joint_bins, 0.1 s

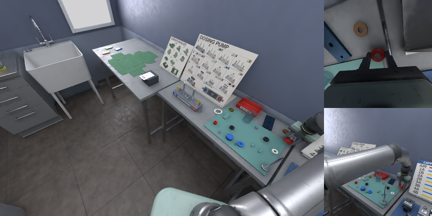R joints 56 72 34 48 -33 64 18, 573 -479 22, 7 1 -100, -74 -67 -6, 41. Torso joints 577. Base. Camera 9 169 730, 65 17 -74, 25 -97 0

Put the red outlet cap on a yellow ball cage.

131 117 128 148 128 121 131 84 128 128 128 128
